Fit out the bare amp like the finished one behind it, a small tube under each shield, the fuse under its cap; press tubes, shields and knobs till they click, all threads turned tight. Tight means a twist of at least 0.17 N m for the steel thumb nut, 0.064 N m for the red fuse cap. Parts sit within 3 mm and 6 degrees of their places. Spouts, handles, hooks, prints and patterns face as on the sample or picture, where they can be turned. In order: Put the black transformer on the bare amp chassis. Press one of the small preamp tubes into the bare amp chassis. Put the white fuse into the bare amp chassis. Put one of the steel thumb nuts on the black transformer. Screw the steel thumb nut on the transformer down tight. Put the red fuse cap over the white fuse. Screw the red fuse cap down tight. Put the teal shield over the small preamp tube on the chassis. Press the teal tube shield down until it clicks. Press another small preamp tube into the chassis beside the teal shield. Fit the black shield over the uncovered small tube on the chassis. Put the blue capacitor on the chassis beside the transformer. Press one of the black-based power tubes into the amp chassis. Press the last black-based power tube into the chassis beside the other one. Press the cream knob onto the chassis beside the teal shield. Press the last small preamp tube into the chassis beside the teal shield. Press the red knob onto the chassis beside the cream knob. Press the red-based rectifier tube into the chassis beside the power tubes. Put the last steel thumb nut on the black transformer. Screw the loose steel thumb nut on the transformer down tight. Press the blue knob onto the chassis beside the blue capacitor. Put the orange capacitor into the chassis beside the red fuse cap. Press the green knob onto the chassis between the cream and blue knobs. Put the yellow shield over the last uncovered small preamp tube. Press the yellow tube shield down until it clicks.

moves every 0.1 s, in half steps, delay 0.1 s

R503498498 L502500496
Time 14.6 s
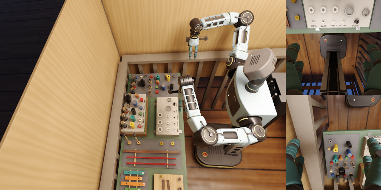C559 R557751488500600500493500400112t519434631i519566631m481566631r481434631e633703499 L531761390500600500507500600112t519566631i519434631m481434631r481566631e547718316

R503500498
Re498494504 Le498496501
Re498486504 L502500499e497490499
R501500497e499476505 Le496482498
Re497470506 Le494478497
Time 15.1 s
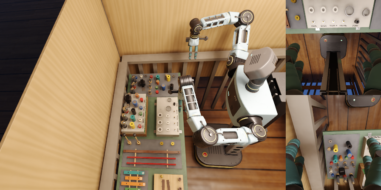C559 R557751488500600500492500400112t519434631i519566631m481566631r481434631e633701499 L530761390500600500507500600112t519566631i519434631m481434631r481566631e547717316

Re498466508 Le495474496
Re498464508 Le494474497
R503498498e497464506 Le495474496
Re499468505 Le496478498
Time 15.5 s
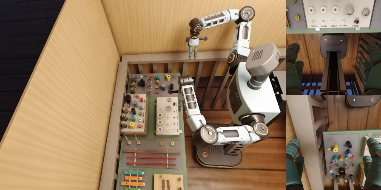C559 R557751488501600500492500400112t519434631i519566631m481566631r481434631e633695500 L530761390500600500507500600112t519566631i519434631m481434631r481566631e546713315

R503496498e498474504 L502498496e496482498
hold
hold
hold
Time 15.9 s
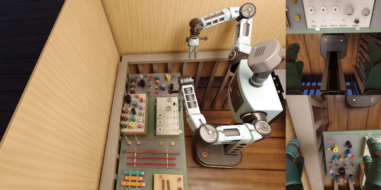C559 R557751488500600500493500400112t519434631i519566631m481566631r481434631e633692501 L531761390500600500507500600112t519566631i519434631m481434631r481566631e546710315

hold
R520512498501504497500 L507498475
R540532498498510492500 L510500450
R571562499498518485500 L517502417
R596584498497524479500 L520502391
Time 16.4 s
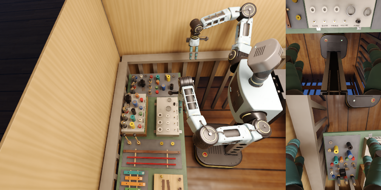C559 R561754488503600499489500401112t519434631i519566631m481566631r481434631e636692500 L531761386500600500507500600112t519566631i519434631m481434631r481566631e547711308

R614598497495526475500 L522504374
R616600498494528473500 L524504369
R598584499496524477500 L524506369
R575562498497518483500 L523506376
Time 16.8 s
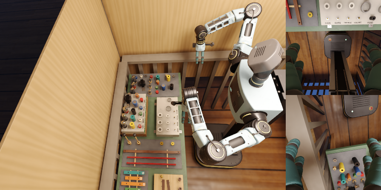C559 R576768488514599496477499403112t519434631i519566631m481566631r481434631e641690497 L534762368500600501507499600112t519566631i519434631m481434631r481566631e552713294

R546536499498510489500 L517504409
hold
R509506499501502497500
R503502501 L501498495
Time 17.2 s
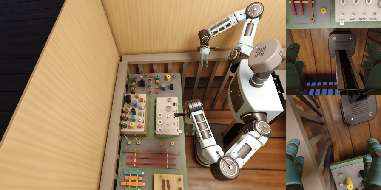C559 R586776488521598493469500405112t519434631i519566631m481566631r481434631e643688495 L537763352500600501507499600112t519566631i519434631m481434631r481566631e561715280

Le502492499
hold
hold
hold
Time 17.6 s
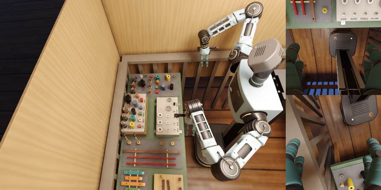C559 R586777488521597493468500405112t519434631i519566631m481566631r481434631e642688495 L537763352500600500507500600112t519566631i519434631m481434631r481566631e562715280

L502500499
hold
hold
hold
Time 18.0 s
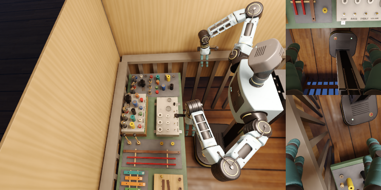C559 R586777488521597493468500405112t519434631i519566631m481566631r481434631e642688495 L537763352500600500507500600112t519566631i519434631m481434631r481566631e562715280

R503498498
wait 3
L507502457
L516502415
L522504381
